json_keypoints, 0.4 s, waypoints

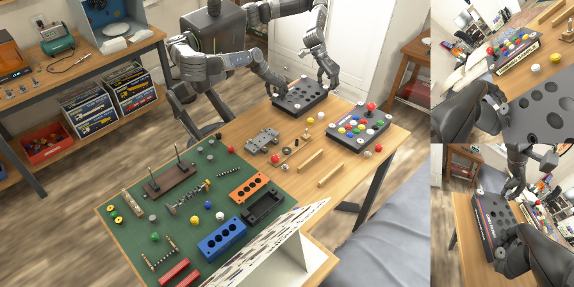R 413 24 862, -1 -1 -100, 74 67 -1, 29, tips 15 25 124, 23 69 126, 6 68 125, -10 40 66, -21 39 60. L 537 219 863, 0 0 -100, -100 -4 0, 29, tips 15 -25 124, 24 -69 125, 7 -69 125, -10 -40 66, -21 -39 60. Base. Camera 1192 -866 1735, -59 40 -70, 63 77 -10
{"right": {"points": [414.1, 24.8, 982.2, 395.2, 7.4, 862.5, 431.2, 40.2, 862.0], "thumb": [14.8, 24.8, 124.0], "index": [23.5, 68.6, 125.8], "middle": [5.7, 68.4, 125.3], "ring": [-9.7, 40.1, 65.9], "little": [-21.1, 39.5, 59.5]}, "left": {"points": [537.4, 219.3, 982.6, 512.4, 217.8, 862.7, 561.2, 219.8, 862.5], "thumb": [15.2, -25.0, 124.1], "index": [23.6, -68.9, 125.2], "middle": [6.7, -68.7, 125.2], "ring": [-9.8, -40.0, 65.7], "little": [-21.4, -38.7, 59.7]}, "base": [0.0, 0.0, 0.000]}

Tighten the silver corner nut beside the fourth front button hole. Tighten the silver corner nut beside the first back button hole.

{"right": {"points": [416.2, 24.3, 982.4, 409.0, -0.6, 862.7, 421.7, 47.0, 862.1], "thumb": [15.0, 24.7, 124.0], "middle": [5.7, 68.5, 125.2], "ring": [-9.8, 40.3, 65.6], "little": [-21.8, 39.6, 59.1]}, "left": {"points": [537.4, 218.4, 982.8, 517.3, 203.9, 862.8, 557.3, 232.4, 862.7], "thumb": [15.4, -25.0, 124.1], "index": [24.1, -68.6, 125.8], "middle": [6.7, -68.8, 125.2], "ring": [-9.9, -40.1, 65.4], "little": [-21.2, -38.7, 59.8]}, "base": [0.1, 0.0, 0.000]}
